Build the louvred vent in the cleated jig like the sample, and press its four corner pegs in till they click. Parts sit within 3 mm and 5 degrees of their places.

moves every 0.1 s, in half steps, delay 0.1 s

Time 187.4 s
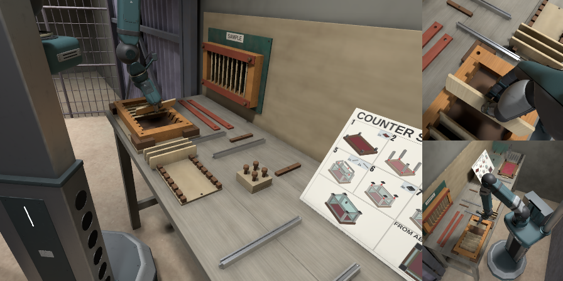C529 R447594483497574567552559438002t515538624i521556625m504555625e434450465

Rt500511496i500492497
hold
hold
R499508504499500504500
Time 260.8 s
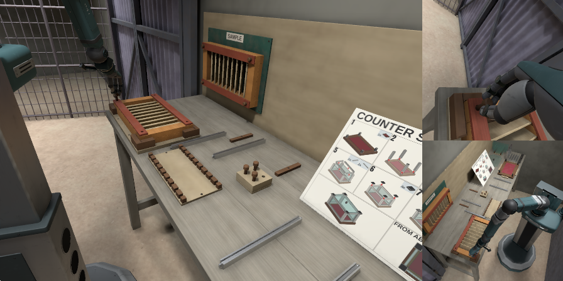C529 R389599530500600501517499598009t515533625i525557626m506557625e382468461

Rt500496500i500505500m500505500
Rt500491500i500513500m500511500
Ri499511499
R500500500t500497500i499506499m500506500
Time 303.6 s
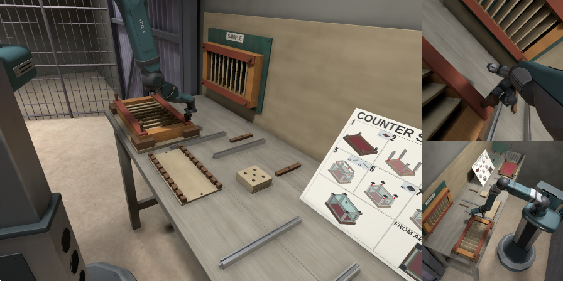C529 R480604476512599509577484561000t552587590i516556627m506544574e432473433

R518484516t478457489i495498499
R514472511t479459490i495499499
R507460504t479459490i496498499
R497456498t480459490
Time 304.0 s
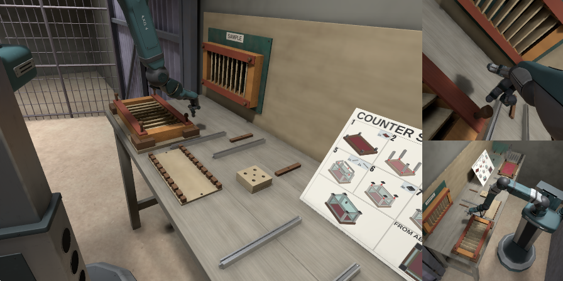C529 R483600479512599510577484561000t552587590i515560628m506544574e431471433

R489456491t478457489
R484466487t478457489i496494498
R481478485t480458490
R486488489t480458490i496494498
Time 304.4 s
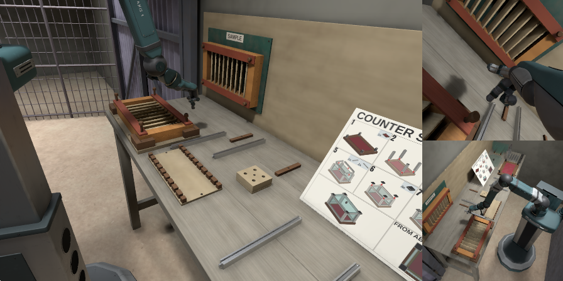C529 R481592477513599510577484561000t551587590i515562628m506544574e429463431

Rt478456488i496493498
Rt480458490i496494498
Rt480458489
Rt478457489
Rt480458490
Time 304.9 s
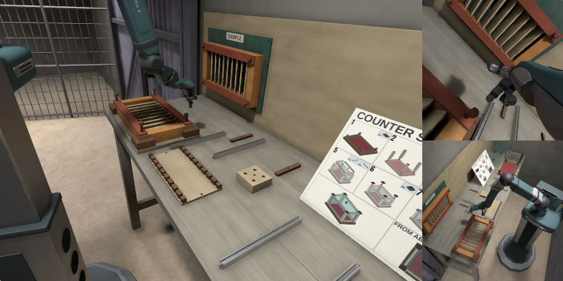C529 R480590476512599510577484561000t551587590i515560627m506544574e428461430

Rt480458490
Rt480458490
Rt478456488
Rt478456488
Rt480457489
Rt480458490
Rt480457489
Rt478456489
R493504496t480457490
R483512489t480458490
R480520487t478456489
R483526489t480457489
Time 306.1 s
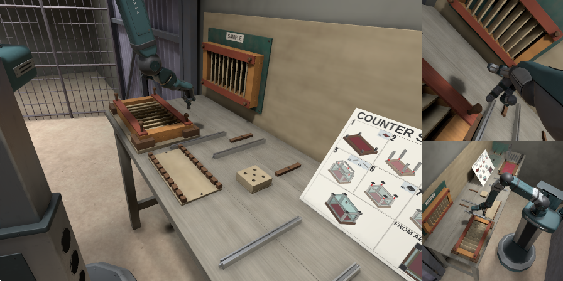C529 R478592474512599510577484561000t551587590i515560627m506544574e428461430

R490524494t480457489
R497518498t478456489
R500514500t478456489
R502514501t478456489i496492498
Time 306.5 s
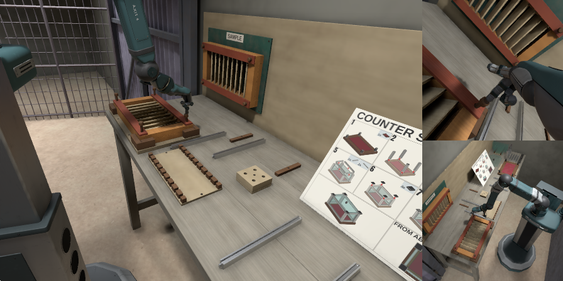C529 R476596473513599510577484561000t551587590i515561627m506544574e429464431

R501514503t480457490i497491498
R501514503t480458490i497490497
Rt478456488i497488496
R498510499499500502500t479457490i497487496
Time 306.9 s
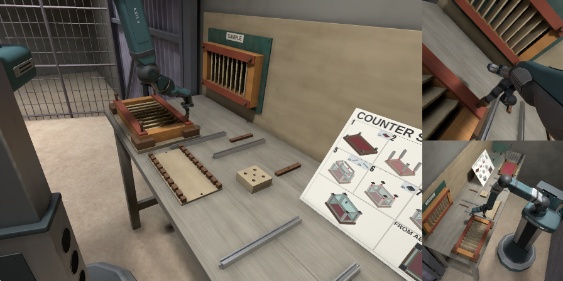C529 R477597474513599510577483561000t551587590i515562628m506544574e430466432

Rt480457489i497485496
Rt478456489i498484495
Rt479458490i498483495
R497514498t479457490
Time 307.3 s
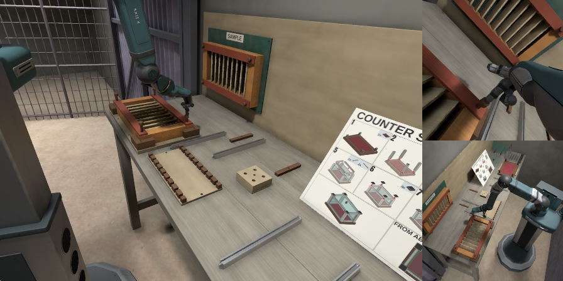C529 R477597474513599511577483561000t551587590i515560627m506544574e430466432

R495522497t480458490i499483494
R495528497t478456489i499482494
R495532497t478456488i500481494
R493534496t479457489i501480493
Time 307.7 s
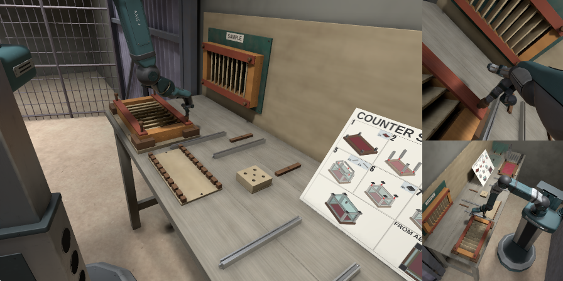C529 R477599474514598511577482561000t551587590i515559627m506544574e430468432

R493532496t480458490i500481494
R493528496t478456488i501480493
Rt479458490
Rt479457489
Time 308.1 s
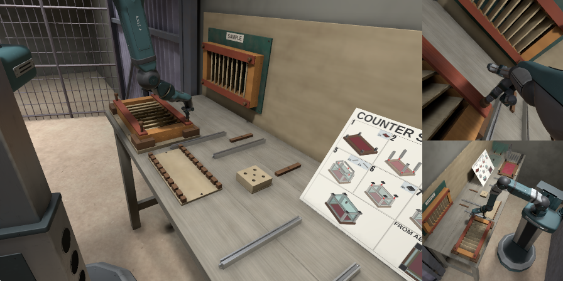C529 R477602474514598511577482561000t552587590i515560627m506544574e431470433

Rt478456489i500481494
Rt479458490
R494502494t479458490
R495482497t480458490i501479493
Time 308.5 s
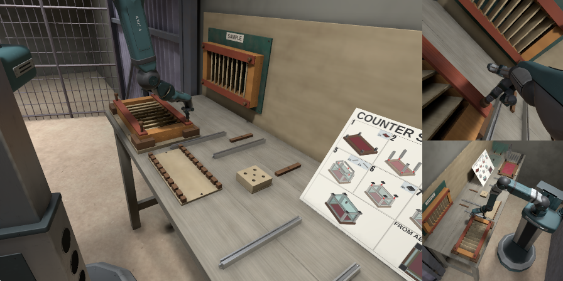C529 R477602474514598511577482561000t552587590i515561628m506544574e431471433

R493454496t478456489i500481494
R487426494t478457489i496494497
R461438480500498500500t479458490i494503500
R431470460t479458490i495503500
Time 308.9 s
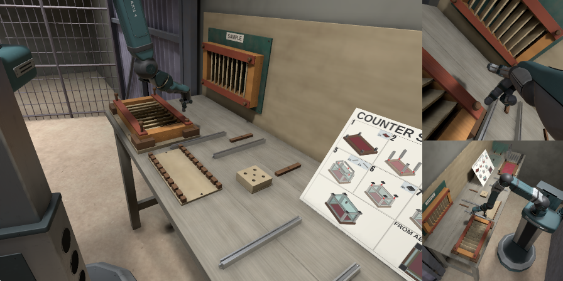C529 R474591473513599510577484562000t552587590i516553626m506544574e428462431

R412492448499496502500t478456488i496495498
R407496445499496502500t480458490i496492498
R408498443500496500500t480458490
R411500443500496500500t478457489i496493498
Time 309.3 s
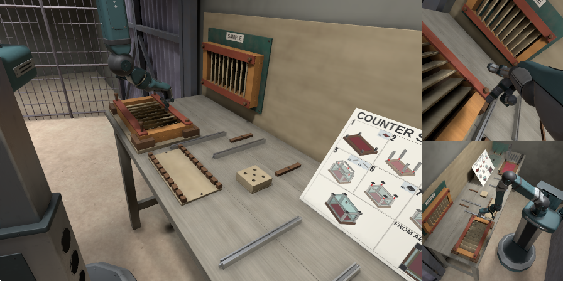C529 R456589462512599510576484563000t552587590i515559627m506544574e424454429

R414500445499496502500t479458490
R420502446t480458489
R441514459500498500500t478457489
R467528477500498500500t478456489
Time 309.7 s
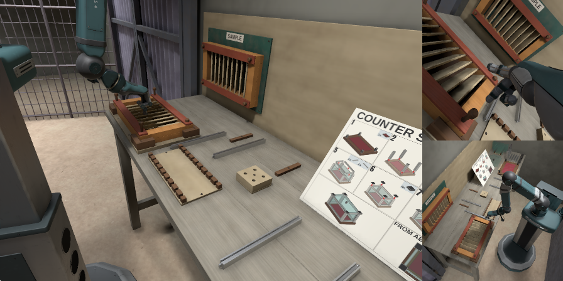C529 R439589450512599511574484565000t552587590i515559627m506544574e422454430

R487534491t478457489i496492497
R495530497t479458490i496492497
R497526498t480458489i496493498
R498524499t478456489
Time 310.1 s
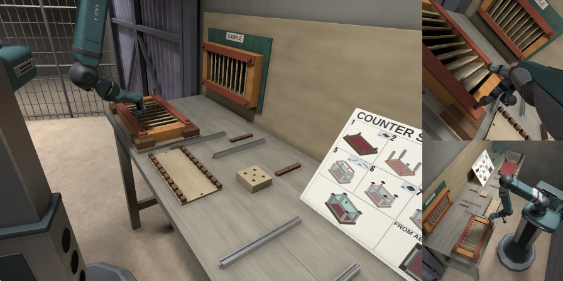C529 R436595448512599511574484566000t551587590i516557627m506544574e425461434

R500528500t480458490i497492497
R500530500t479458490i497489496
R501536498t478457489i496487495
R501534498t479458490i497490496
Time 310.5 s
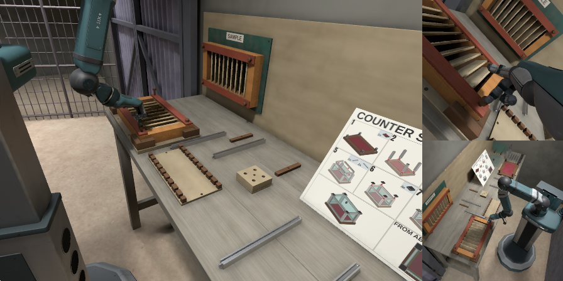C529 R436600448513599511574483565000t551587590i516556626m506544574e427466435

R499524497t480458489i497490496
Rt478456489i497489496
R498514499t478456488i497488496
Rt480458489i498487496
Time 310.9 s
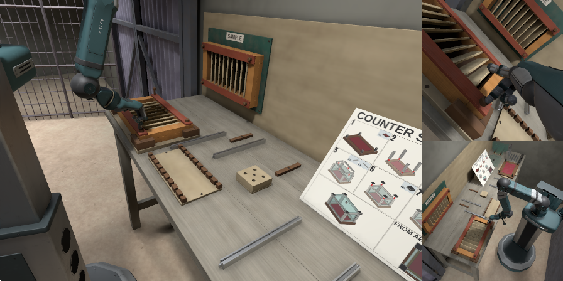C529 R436602448513598512574483565000t551587590i516555626m506544574e428470436

Rt480458490
R498500499t480458489i499487495
R500480500t479458490i498487495
R502452511499498502500t479458489
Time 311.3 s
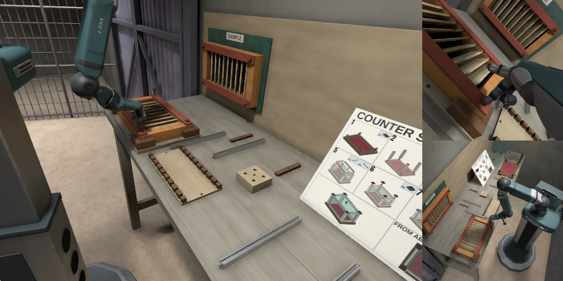C529 R436601448512599511574484566000t552587590i516552625m506544574e428469436

R499430523499494502500t479458490i496497498
R494442553500486500500t478457489i495499499
R485472586500480500500t479458490
R478494605500476500500t480458490i495497499
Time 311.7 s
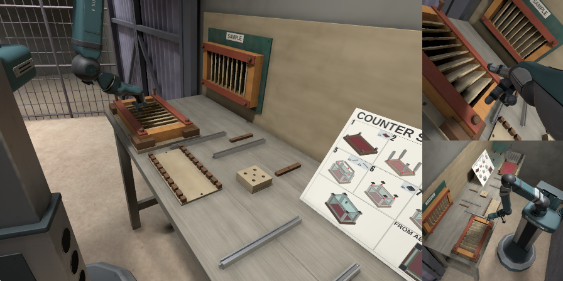C529 R435590456511599511569484570000t551587590i516555626m506544574e421456434

R470500606500474500500t478456489
R462498604500476500500t478456488
R456498602502476501500t480458489
R450498601502476501500t480458490i496493498
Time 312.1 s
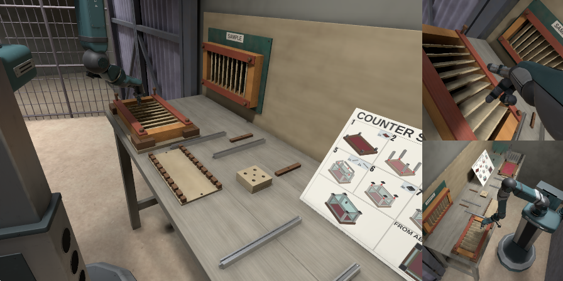C529 R429589478509599513555484582000t551587590i515558627m506544574e410454441

R444498597500478500500t478456488
R440498593500478500500t479458490
R435498589500478500500t479458489
R429498588502478501500t478457489
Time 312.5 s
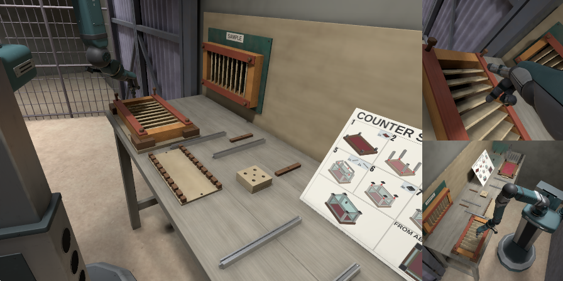C529 R417589498507599514541485590000t552587590i515559627m506544574e400455448

R426498586502480501500t479458490i496492497
R423498579502480501500t479458490i496492497
R419498574500480500500t480458490i496493498
R421502568500480500500t478456489
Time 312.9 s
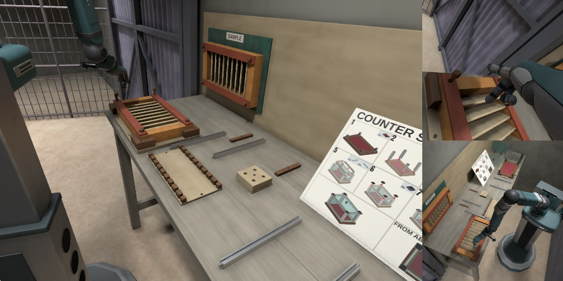C529 R402589515504599515527485595000t551587590i516557627m506544574e390457453

R425506561502482501500t478457489
R444516543502488501500t479458490
R470528521t480458490
R490530505t478456488i496492497
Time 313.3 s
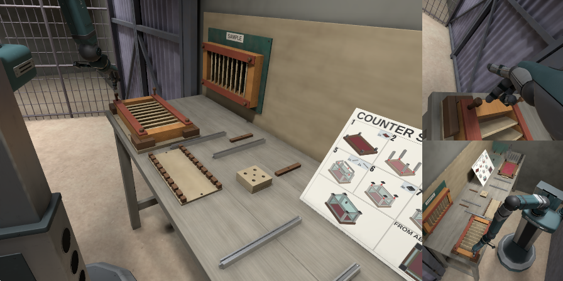C529 R389591526503599515517485597000t552587590i515558627m506544574e382461458

R497528498t479458490
R497524498t480458490i496493498
R497524498t478457489
R499530497t479458490i497493497
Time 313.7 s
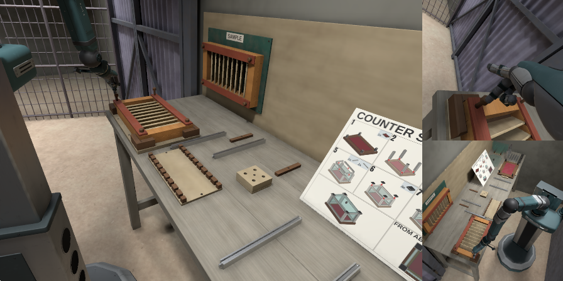C529 R388597526502599516516484597000t552587590i515558627m506544574e381466460

R500534496t480458489i497490497
R501536498t478457489i497488496
R501534498t478456489i497490497
R501526498t478457489i497488496
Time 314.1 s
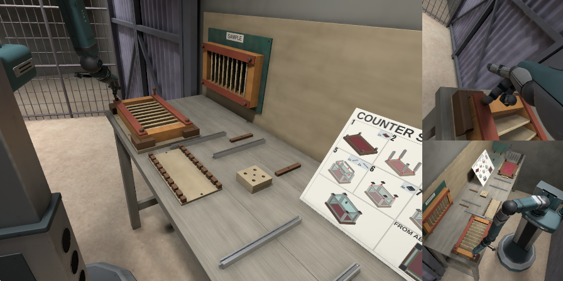C529 R388601526502599516516483597000t552587590i516556627m506544574e381470462

Rt479458490
Rt479458489i497488495
Rt478457489i498487495
Rt479458490i499486495
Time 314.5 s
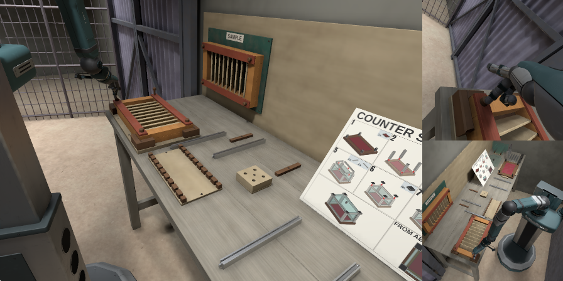C529 R388602526502598517517482597000t552587590i516555626m506544574e381471462

R499504494t479458490
R500484496t478457489
R507454507t479458490i503482494
R518426516498502499500t479458489i496493497
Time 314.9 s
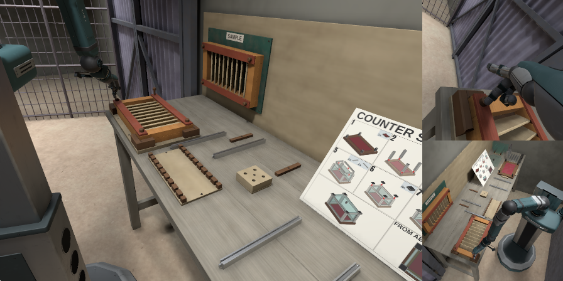C529 R388600526502599516517484597000t552587590i516552626m506544574e381470462

R542438534500506500500t478457489i495496498
R568470553500510500500t478457489i495500499
R585492564500512500500t479459489i495499499
R592498564500514500500t479459490
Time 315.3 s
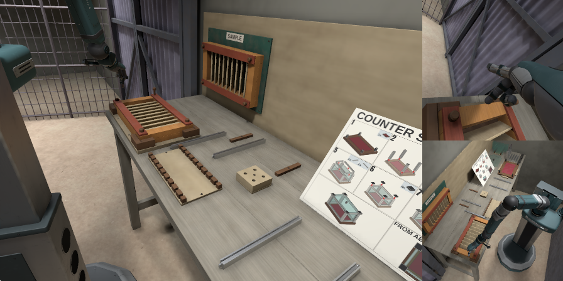C529 R398589535504599515522484596000t552587590i516555626m506544574e384463458

R592496560500514500500t478457488
R596496554500512500500t479459490i496494498
R593502548501512498500t479458489i496495498
R583508541501510498500t478457489i496494498
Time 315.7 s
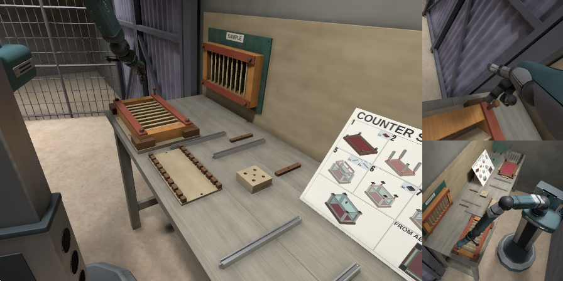C529 R418589547505599514531485594000t552587590i515558627m506544574e392471460

R556516527500508500500t479459490i496495498
R530526512t479458490i496494498
R509530501t480459490i496495498
R502528497t478457489i496494498
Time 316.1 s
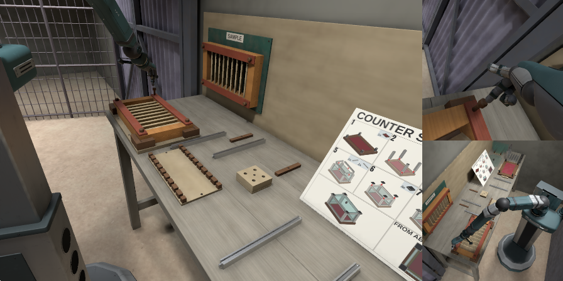C529 R428593552505599514535485593000t552587590i515558627m506544574e397480461

R500526496t478457489i496495498
R499528497t479458490i496493498
R499530497t480458490i496494498
R498536496t478457488i496492497
